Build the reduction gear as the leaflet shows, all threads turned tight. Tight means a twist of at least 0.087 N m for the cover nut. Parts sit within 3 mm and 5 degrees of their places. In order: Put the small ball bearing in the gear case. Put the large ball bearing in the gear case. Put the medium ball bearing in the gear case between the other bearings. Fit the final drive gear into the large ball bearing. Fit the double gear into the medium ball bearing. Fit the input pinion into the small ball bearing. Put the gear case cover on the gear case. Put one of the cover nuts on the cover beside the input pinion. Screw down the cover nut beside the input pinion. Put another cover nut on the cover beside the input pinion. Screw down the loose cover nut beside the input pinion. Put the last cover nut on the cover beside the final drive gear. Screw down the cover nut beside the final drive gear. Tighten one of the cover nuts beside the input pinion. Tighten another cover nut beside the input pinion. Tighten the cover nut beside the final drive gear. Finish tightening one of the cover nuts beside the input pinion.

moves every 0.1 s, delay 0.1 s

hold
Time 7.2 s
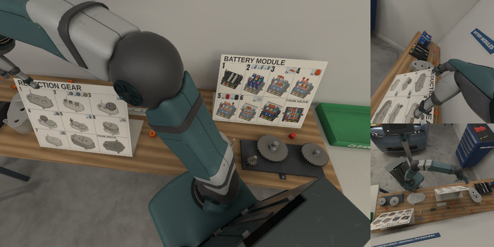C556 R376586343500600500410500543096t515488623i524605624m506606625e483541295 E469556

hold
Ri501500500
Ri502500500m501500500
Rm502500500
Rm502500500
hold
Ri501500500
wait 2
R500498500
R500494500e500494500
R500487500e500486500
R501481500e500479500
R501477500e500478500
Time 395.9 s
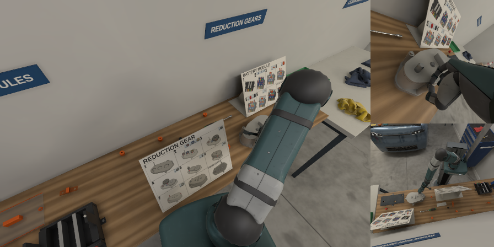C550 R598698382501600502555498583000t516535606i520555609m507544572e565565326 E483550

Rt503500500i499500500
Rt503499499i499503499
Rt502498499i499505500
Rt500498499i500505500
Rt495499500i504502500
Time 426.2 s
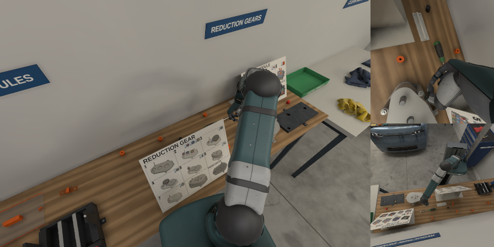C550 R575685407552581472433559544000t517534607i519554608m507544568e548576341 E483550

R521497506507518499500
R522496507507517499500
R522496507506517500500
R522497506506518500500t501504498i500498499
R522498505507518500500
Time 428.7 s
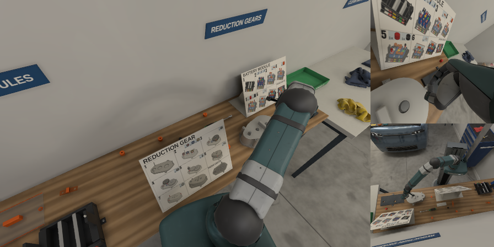C550 R632683420497600497559504580000t518534607i519554609m507544568e574585334 E483550

R518517501509512502500
R512518500506507501500
R506514500
R502507500501501500500
hold
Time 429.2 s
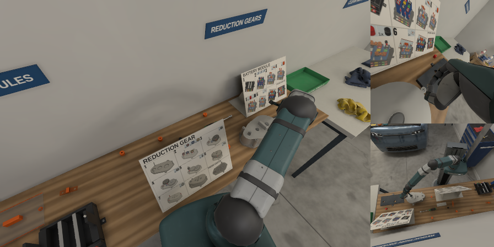C550 R639691421495599509571497571000t518535607i519554609m507544568e578592334 E483550

R500500499
hold
hold
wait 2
R500504500501503502500
R501507499503505503500
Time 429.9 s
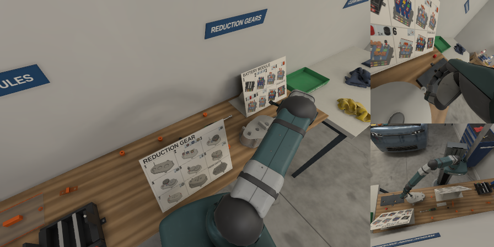C550 R639691421495599509571497570000t518535607i519554609m507544568e578592335 E483550

R501510499504506503500
R501510499503506503500
R501508500502504502500
R501505500501502501500
R500503500
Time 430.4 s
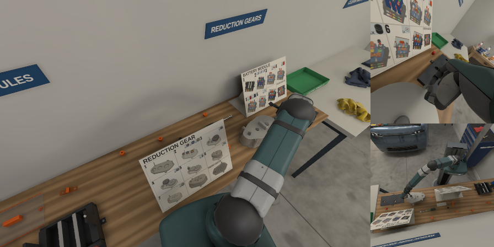C550 R639695421491598515577498563000t518535607i519554609m507544568e579595335 E483550

hold
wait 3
R500501499
R501502499
R501503499
R500503500
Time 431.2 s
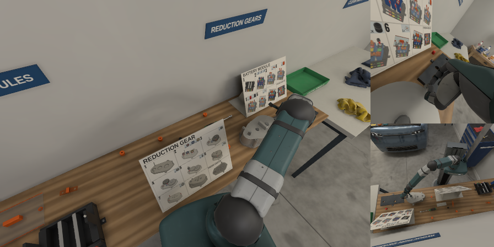C550 R639696421491598515578498563000t518535607i519554609m507544568e579596335 E483550

hold
R500502500
Ri500498499
Rt500501500i501497499m500500499
Rt500502499
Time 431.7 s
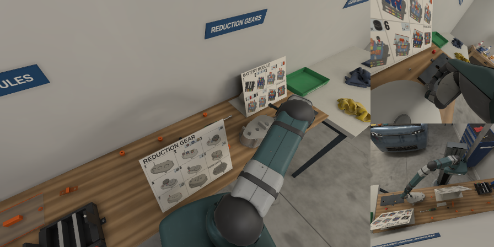C550 R639697421491598515578498563000t518538605i519552607m507544568e579597335 E483550

Rt500503499i501497499m500500498
Rt500504498i500497498m500500497
Rt500504499i500496498
Rt500501500i500499499m500501497
R500499500m500500501
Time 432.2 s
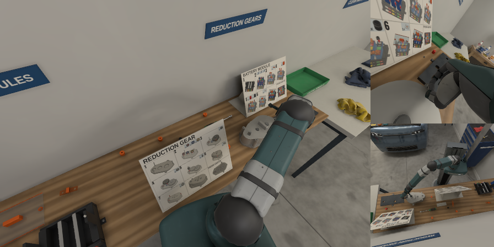C550 R639697421491598515578498563000t518539605i519550607m507544565e579597335 E483550

R500495500i500499500m500500502
R499490500m500499503
R495482501500499500500m500499503
R490475502
R479470506500497500500
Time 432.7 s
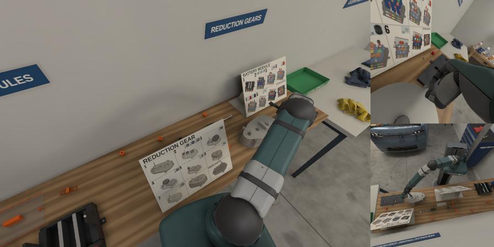C550 R639693421491598515577498563000t518538605i519550608m507544566e578594335 E483550

R467473509500495500500
R456481513500493500500
R449490515499492500500
R445496516499491500500
R444498516500491500500
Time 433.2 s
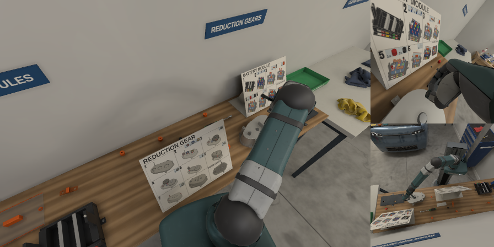C550 R621682426490598514571497571000t518538606i519550608m507543568e569581335 E483550

R444498516500491501500
R444498517500491501500
R444499517500491500500
R444499516500491500500
R446498515500491500500
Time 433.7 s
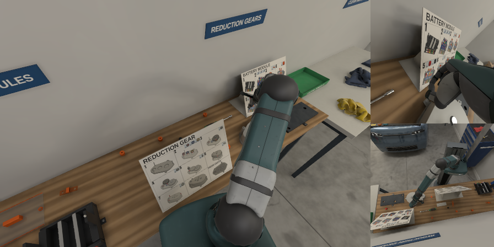C550 R593681434488599512558497581000t518538606i519550608m507543568e557577338 E483550

R449499514500492500500
R458499512500493501500
R469499509500495501500
R482499505
R493500502500499500500
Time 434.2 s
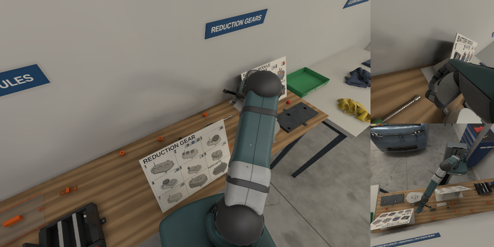C550 R570681441486599510547498588000t518538606i519550608m507543568e548576341 E483550

hold
hold
hold
B500500496
B500500489
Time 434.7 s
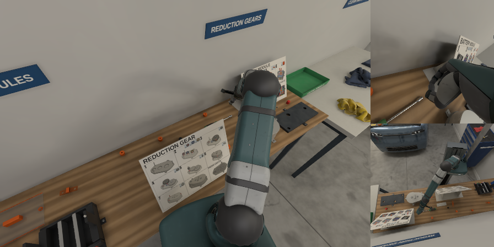C550 R568681441486598510546498589000t518538606i519550608m507543568e547576341 E483550

R500500500 B500500480
R501500500 B500500472
B500500464
B500500457
B500500450
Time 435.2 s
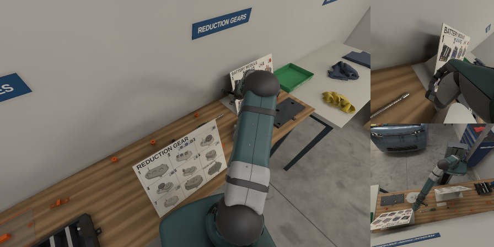C550 R568681441486599510546498589000t518538606i519550608m507543568e546576342 E483550

R501500500 B500500444
B500500437
B500500432
B500500427
B500500423
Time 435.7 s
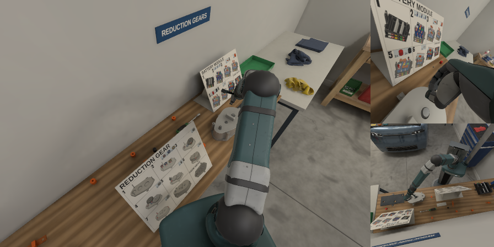C550 R569681441486599510546498589000t518538606i519550608m507543568e545576342 E483550

R501500499 B500500420
B500500417
B500500415
B500500413
B500500412
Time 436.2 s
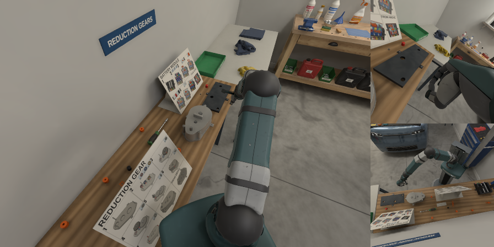C550 R569681441486599510546498589000t518538606i519550608m507543568e545576342 E483550

B500500413
B500500415
B500500417
B500500419
B500500422
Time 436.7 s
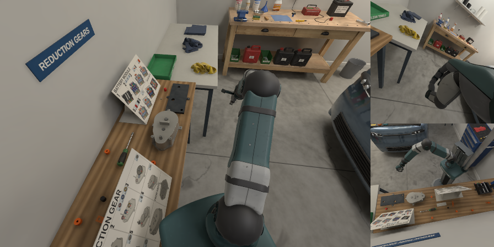C550 R569681441486599510546498589000t518538606i519550608m507543568e545576342 E483550

B500500426
B500500432
B500500437
R500500500 B500500443
R499500500 B500500449
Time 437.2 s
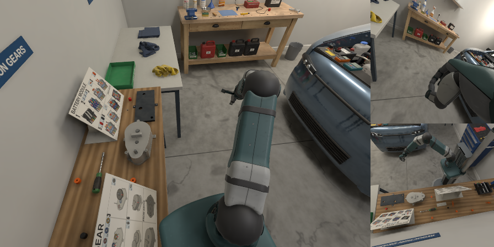C550 R569681441486599510546498589000t518538606i519550608m507543568e546576342 E483550

B500500457
B500500465
R500499500 B500500472
B500500480
R500500500 B500500488
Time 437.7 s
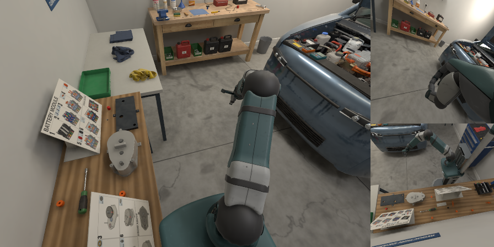C550 R568681441486599510546498589000t518538606i519550608m507543568e547576342 E483550

R499500500 B502500495
B509500499
B521500501
B535500501
B546500500
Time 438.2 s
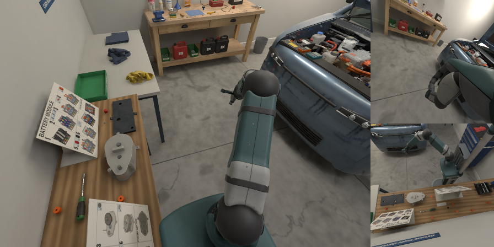C550 R568680442486598510546497589000t518538606i519550608m507543568e547576341 E483550

B556500500
B562500500
B565500500
B565500500
R500500500 B563500500
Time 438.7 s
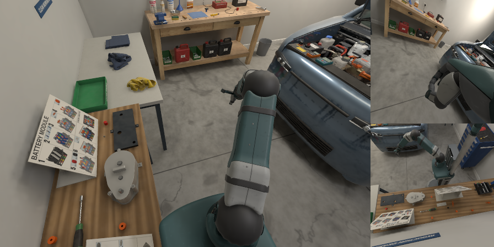C550 R568681441486598510546498589000t518538606i519550608m507543568e548576338 E483550

B557500500
B548500500
B537500500
B525500500
B511500500
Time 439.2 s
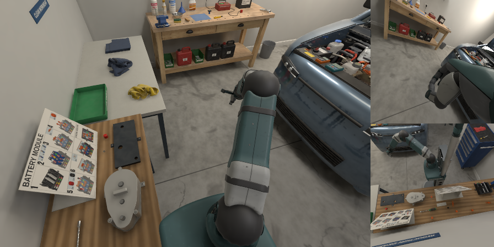C550 R568681441486599510546498589000t518538606i519550608m507543568e548576340 E483550

hold
hold
hold
hold
hold
